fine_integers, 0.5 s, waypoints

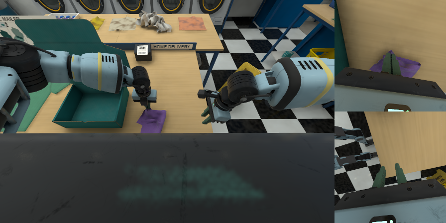R 354 -169 112, 0 22 -98, 100 -3 0, 27. L 465 107 36, 1 0 -100, -4 -100 0, 2. Base. Head 0 60. Camera 132 0 560, 50 0 -87, 0 -100 0
35362,-16905,11210,-21327,-20769,-2328,2679,46504,10675,3579,-31363,634,-95,189,0,0,0,-13,10486

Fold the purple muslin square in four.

35415,-16971,11130,-21327,-20769,-2327,2679,45104,10877,2979,-31352,1028,-100,0,-26,40,0,-14,10477
